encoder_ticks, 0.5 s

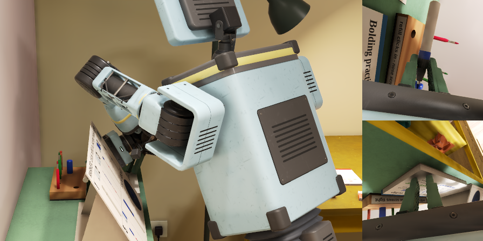R joints 89 28 -77 92 96 -61 -51, 478 8 27, -15 64 -76, -97 -24 -1, 13. L joints 131 1 -134 103 -102 104 -112, 486 179 87, 38 80 -47, 29 38 88, 18. Torso joints 405. Base. Camera -867 1301 762, 63 -72 -29, -75 -66 3
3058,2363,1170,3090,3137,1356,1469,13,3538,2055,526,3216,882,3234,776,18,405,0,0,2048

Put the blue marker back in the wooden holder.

3054,2359,1162,3082,3129,1355,1469,13,3564,2136,528,3253,834,3257,1242,0,405,0,0,2048
